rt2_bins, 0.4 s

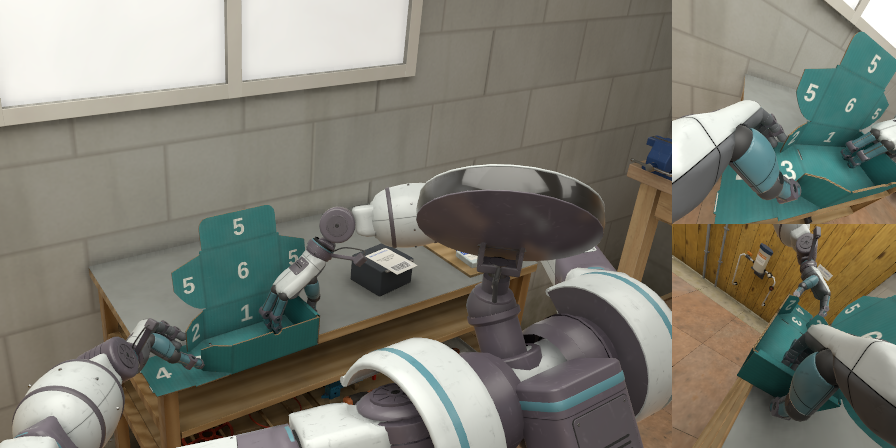R 748 -16 843, 6 1 -100, 1 100 1, 55, tips 22 20 153, 30 95 154, 6 95 155. L 743 247 863, 1 -82 -58, -100 -1 0, 74, tips 21 -10 154, 30 -103 155, 6 -104 155. Base. Camera -423 693 1784, 73 -51 -45, -55 -83 5

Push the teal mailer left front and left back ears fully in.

0 128 128 120 128 128 128 138 128 128 128 128 129 128 128 128 128 131 124 127 128 127 128 124 128 123 128 128 133 128 128 131 128 128 128 128
